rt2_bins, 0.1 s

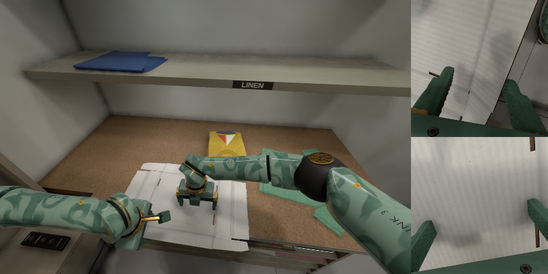R 435 66 15, 1 0 -100, -3 -100 0, 110. L 329 210 49, 26 2 -97, -97 1 -26, 60. Base. Head 6 40. Camera 150 9 583, 76 7 -65, 10 -100 0

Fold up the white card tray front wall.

0 128 128 128 128 128 128 0 128 128 128 128 128 128 118 128 128 128 128 128
